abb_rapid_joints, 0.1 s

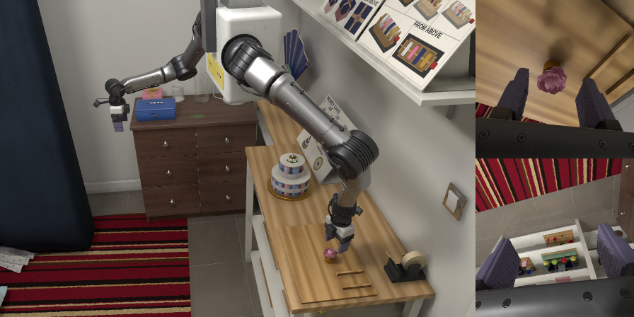R joints 9 47 -19 91 -132 86 28, 431 -446 241, 0 0 -100, -24 -97 0, 94. L joints -53 54 -58 87 -52 -31 128, -237 399 92, 0 0 -100, -18 98 0, 58. Torso joints 703. Base. Camera 401 1258 1098, -25 -80 -54, -95 30 0
T_ROB_R: MoveAbsJ [9.4,47.2,-19.2,91.3,-132.3,85.8,27.8], vmax, fine, tool0;
T_ROB_R: g_MoveTo 94.0;
T_ROB_L: MoveAbsJ [-52.7,54.2,-58.1,87.5,-52.2,-31.3,128.3], vmax, fine, tool0;
T_ROB_L: g_MoveTo 58.5;
Set_torso [703.3];
Set_base [0.0,0.0,0.0];

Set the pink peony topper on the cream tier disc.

T_ROB_L: MoveAbsJ [-48.7,51.6,-58.0,82.6,-50.2,-27.9,126.5], vmax, fine, tool0;
